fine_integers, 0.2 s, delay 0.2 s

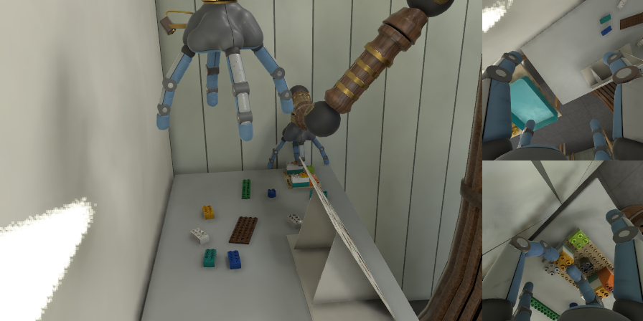R 265 -736 46, 0 -2 -100, 22 98 -2, 27, tips 0 -23 162, 115 0 177, 0 24 161, -116 0 177. L 773 151 551, 0 0 -100, 0 -100 0, 195, tips 0 110 179, 110 0 179, 0 -110 179, -110 0 179. Camera 964 912 769, -25 -90 -37, -96 28 -5
26489,-73586,4623,-3427,-31200,324,2699,0,-2287,16200,11524,2,17743,41,2373,16108,-11569,3,17707,77350,15121,55069,-31404,-3,42,19540,0,10974,17884,10977,4,17882,0,-10971,17885,-10984,4,17878

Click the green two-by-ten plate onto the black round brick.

26593,-73526,6188,-3575,-31223,199,4146,0,-3089,16206,13223,2,16844,42,3060,16229,-13469,3,16607,77319,15111,55097,-31419,-2,38,19540,0,10974,17884,10977,4,17882,0,-10971,17885,-10984,4,17878
